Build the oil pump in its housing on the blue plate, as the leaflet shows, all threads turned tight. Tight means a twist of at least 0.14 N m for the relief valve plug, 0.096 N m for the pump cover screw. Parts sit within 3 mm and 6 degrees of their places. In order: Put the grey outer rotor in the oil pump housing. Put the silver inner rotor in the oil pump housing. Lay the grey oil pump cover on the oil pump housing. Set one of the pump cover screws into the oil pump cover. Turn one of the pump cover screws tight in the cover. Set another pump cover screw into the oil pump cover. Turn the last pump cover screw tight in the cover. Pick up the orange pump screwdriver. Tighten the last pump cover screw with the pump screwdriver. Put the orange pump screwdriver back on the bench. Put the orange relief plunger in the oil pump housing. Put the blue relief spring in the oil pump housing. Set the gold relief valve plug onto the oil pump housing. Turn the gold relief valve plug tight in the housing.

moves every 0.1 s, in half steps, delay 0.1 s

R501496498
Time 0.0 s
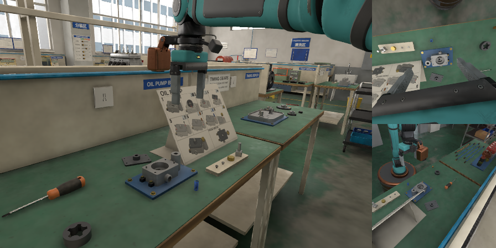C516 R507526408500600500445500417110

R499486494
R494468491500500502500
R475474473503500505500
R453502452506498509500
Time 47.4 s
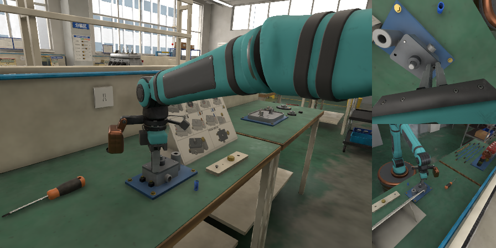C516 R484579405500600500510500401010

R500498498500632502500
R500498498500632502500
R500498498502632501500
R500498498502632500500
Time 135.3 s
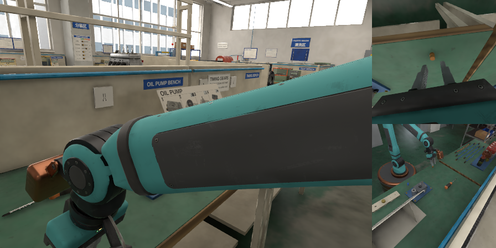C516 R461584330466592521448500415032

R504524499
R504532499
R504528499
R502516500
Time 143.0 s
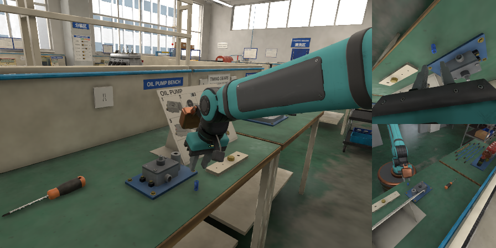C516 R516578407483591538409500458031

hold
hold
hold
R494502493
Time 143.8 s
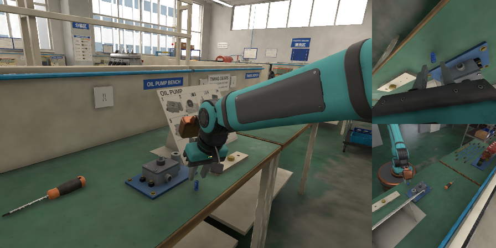C516 R515585405483591537409500458031

R500520498
R501512498
hold
hold
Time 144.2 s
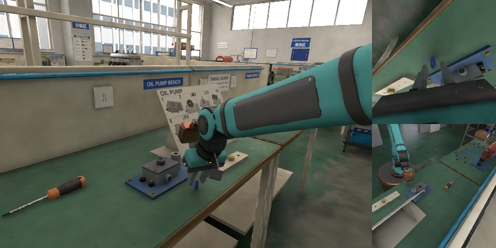C516 R515588405483591537409500458031

R500496498500500500476
hold
hold
hold
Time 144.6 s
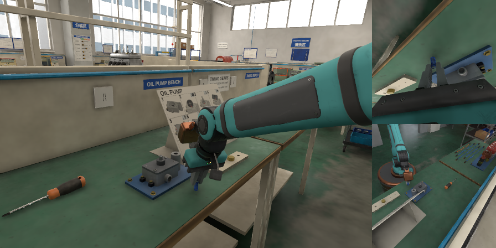C516 R515588405483591537409500458012

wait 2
R501478498
R499456502
R488432517
R475422539
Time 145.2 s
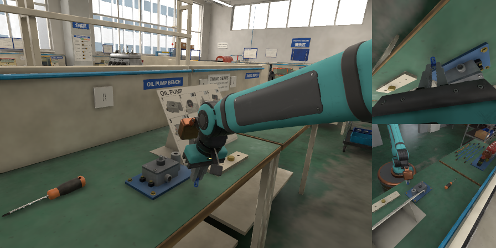C516 R515583405483591537409500458012

R459424560500498500500
R450430574500496500500
R444438582
R446444581502496500500
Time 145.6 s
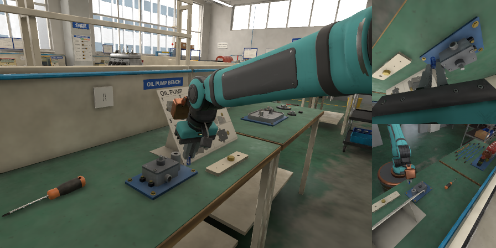C516 R507570417482591537410500457012

R450460572
R459482560
R474506537500498502500
R490520517
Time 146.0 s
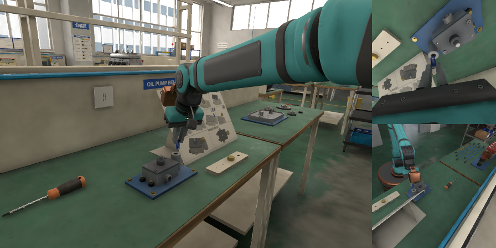C516 R499564430482591537411500455012

R499516502
hold
hold
hold
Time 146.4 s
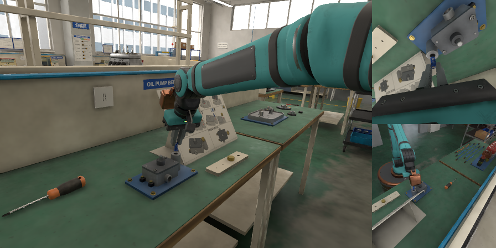C516 R498567431481591536411500455012

hold
R501502496
R501506496
R501510496
R500510498
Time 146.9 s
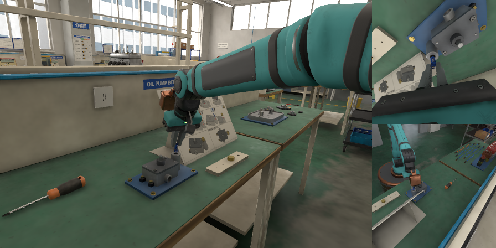C516 R498568431481591536411500455012

R500510498
R500510498
R501510498
R501510498
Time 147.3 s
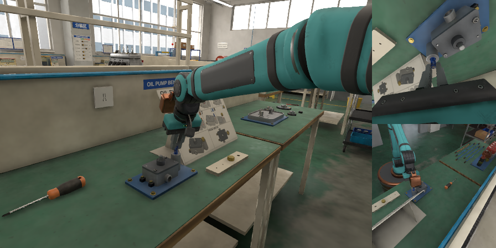C516 R498571431481591536411500455012

R501512498
R499512496
R499512496
R500508498
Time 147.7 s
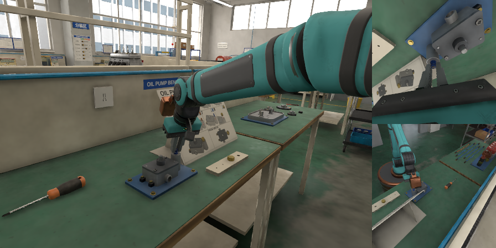C516 R498574431481591536411500455012

R501504498
R501500498
hold
hold
R501498498500500500510
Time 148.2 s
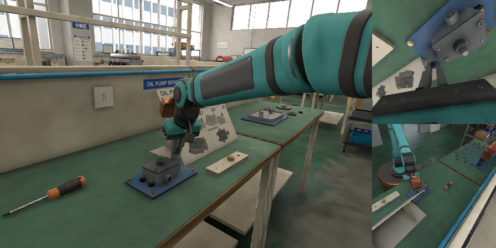C516 R498575431481591536411500455012

R501498498500500500509
hold
R500498498
hold
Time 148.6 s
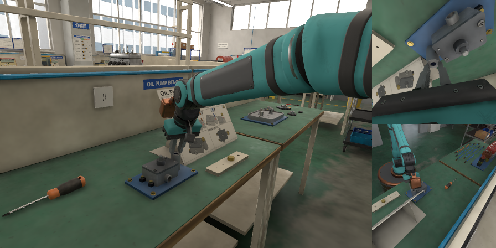C516 R498575431481591536411500455021

hold
R504480499
R511462501498500499521
R538456513493504498500
R568468524486506493500
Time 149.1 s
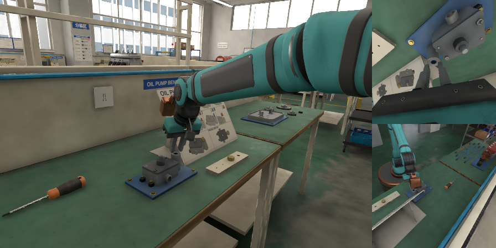C516 R499571431482592536411500455021

R592490537481508490500
R603506541479508489500
R605514542479508489500
R607516541479508489500
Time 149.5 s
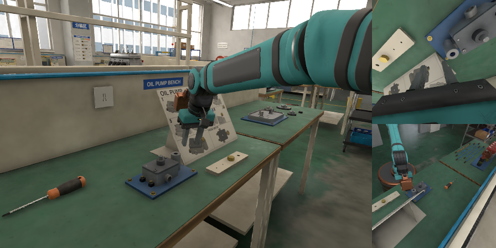C516 R515570438488596525409499459042

R607516541479508491500
R607516541477508491500
R607516540477508491500
R602518539479508489500
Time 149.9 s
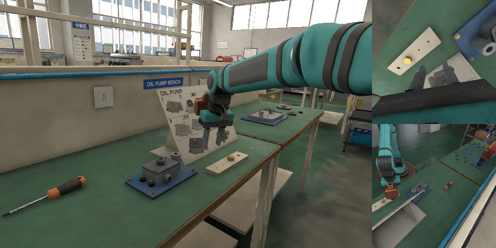C516 R535573446494599512407499464042

R586528532481508490500
R566538525486506493500
R538540513
R517532504
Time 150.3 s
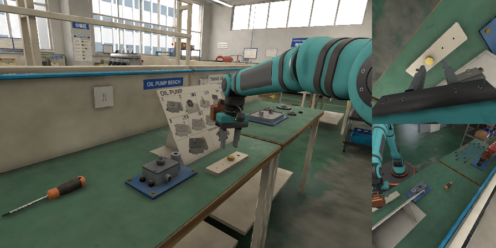C516 R549578452499600501405500468042

R503518497500500498500
hold
R500500498
hold
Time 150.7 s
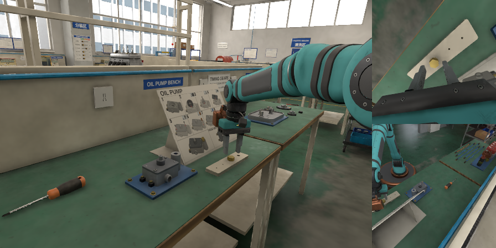C516 R551583453500600500405500468042

hold
R500512498
R500526500
R500536500
R501532498
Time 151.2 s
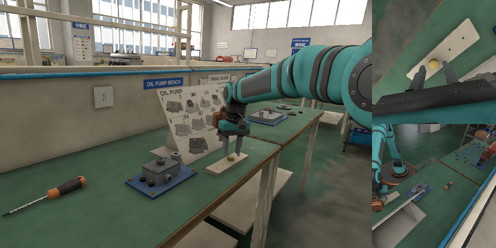C516 R551586453500600500405500468042

R501518496
hold
hold
R500496498500500502472
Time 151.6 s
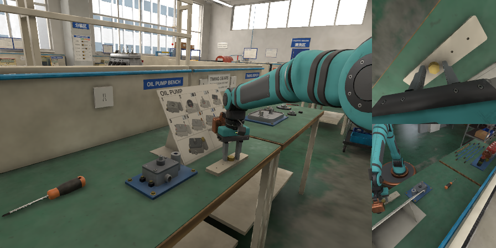C516 R551590453500600500405500468042

hold
hold
hold
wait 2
R500476498
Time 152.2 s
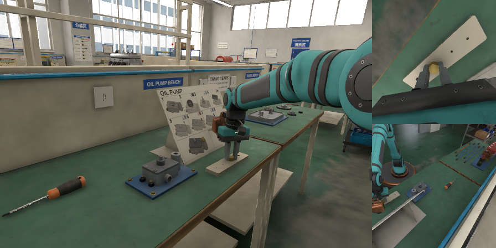C516 R551590453500600500405499468023

R495456497500502500500
R474434486502510500500
R448428474500520500500
R421436462500530500500
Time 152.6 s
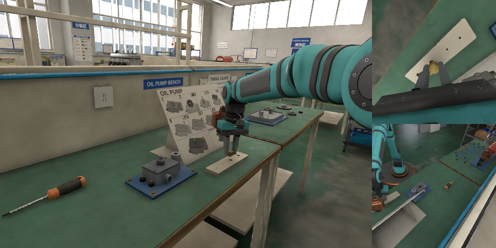C516 R546581451500600500404500474023

R406450455500536500500
R397462451500540500500
R395464450500540500500
R393466450500540500500
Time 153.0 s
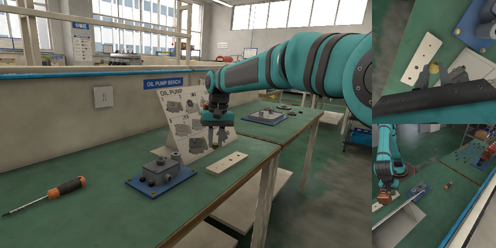C516 R528573443500600500400500498023

R393466450500540500500
R393464450500540502500
R397468451500540502500
R409484457499534502500
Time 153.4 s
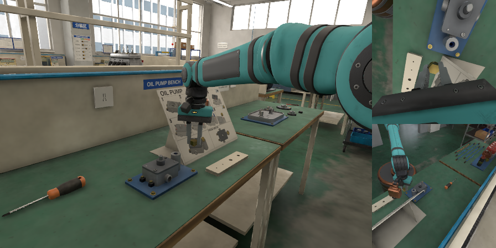C516 R511568436500600501402500520023

R425502463498528500500
R453520477498518500500
R478526487
R497518495
